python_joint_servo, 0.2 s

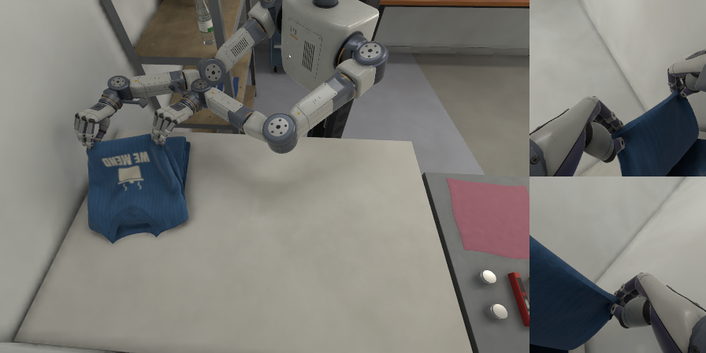R joints 65 -2 29 37 -126 52 98, 865 -163 1003, 66 42 -63, 48 41 78, 0, tips 21 47 122, 23 63 128, 4 48 123, -12 47 122, -28 49 109. L joints 72 0 -85 78 -19 -98 95, 695 -43 1016, 77 22 -60, -53 -29 -80, 2, tips 13 -31 123, 22 -48 125, 2 -48 126, -13 -47 121, -28 -87 110. Torso joints 647. Base. Camera 746 607 1641, -31 -44 -84, -79 61 -2
right.servo_j([1.134, -0.038, 0.513, 0.650, -2.206, 0.904, 1.709])
right.gripper.move(0.000)
right.move_thumb(0.021, 0.047, 0.122)
right.move_index(0.023, 0.063, 0.128)
right.move_middle(0.004, 0.048, 0.123)
right.move_ring(-0.012, 0.047, 0.122)
right.move_little(-0.028, 0.049, 0.109)
left.servo_j([1.260, 0.002, -1.477, 1.370, -0.330, -1.706, 1.652])
left.gripper.move(0.002)
left.move_thumb(0.013, -0.031, 0.123)
left.move_index(0.022, -0.048, 0.125)
left.move_middle(0.002, -0.048, 0.126)
left.move_ring(-0.013, -0.047, 0.121)
left.move_little(-0.028, -0.087, 0.110)
torso.move(0.647)
base.move(0.000, 0.000, 0.000)

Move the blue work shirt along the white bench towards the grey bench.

right.servo_j([1.117, -0.006, 0.458, 0.660, -2.149, 0.910, 1.726])
right.move_thumb(0.020, 0.076, 0.103)
right.move_index(0.019, 0.031, 0.114)
right.move_middle(0.005, 0.042, 0.120)
left.servo_j([1.256, -0.038, -1.473, 1.333, -0.327, -1.725, 1.651])
left.gripper.move(0.000)
left.move_thumb(0.020, -0.066, 0.107)
left.move_index(0.018, -0.026, 0.113)
left.move_middle(0.005, -0.037, 0.119)
left.move_ring(-0.012, -0.047, 0.121)
left.move_little(-0.028, -0.088, 0.109)
